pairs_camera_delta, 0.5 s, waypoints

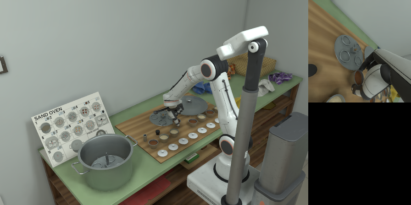R 145 121 1859, 35 78 53, -15 -51 85, 26, tips 22 33 176, 22 100 178, 9 61 92, -14 58 83, -31 59 75. Base. Camera 1110, -2 -86 -51

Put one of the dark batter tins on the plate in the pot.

position x=-40 y=-33 z=-80 rotation rx=+0.1 ry=+0.0 rz=+0.1 grip=-14 thumb thumb_x=+1 thumb_y=+8 thumb_z=-2 index index_x=+1 index_y=-9 index_z=-2 middle middle_x=+0 middle_y=+2 middle_z=-3 ring ring_x=+0 ring_y=+2 ring_z=-3 little little_x=+0 little_y=+1 little_z=-3 | base forward=+0 left=+0 turn_left=+0.0
